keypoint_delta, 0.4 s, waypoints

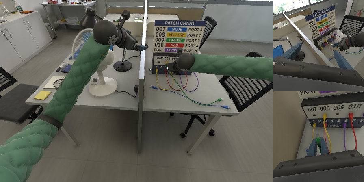R 215 474 708, -16 68 71, 98 1 22, 13. L -1 250 629, 53 42 74, 65 36 -67, 110. Base. Camera 625, 0 69 72, 100 0 0

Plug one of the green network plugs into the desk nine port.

R537516566559500514535500498 L500500500 B500500500
